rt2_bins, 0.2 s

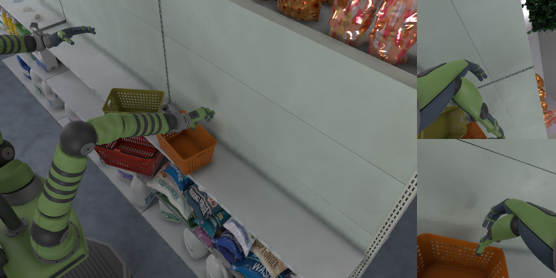R 768 -208 575, 42 24 -87, 90 -24 37, 50, tips 15 8 146, 23 73 143, 6 73 144. L 591 376 807, 39 -91 11, -92 -38 10, 118, tips 15 27 141, 23 -110 144, 6 -110 144. Camera 28 -1091 1658, 46 52 -72, 74 -67 -1

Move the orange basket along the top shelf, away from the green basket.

0 144 138 117 104 137 129 146 128 128 128 128 128 128 128 128 128 128 128 128 128 128 128 0 128 128 128 128 128 128 128 128 128
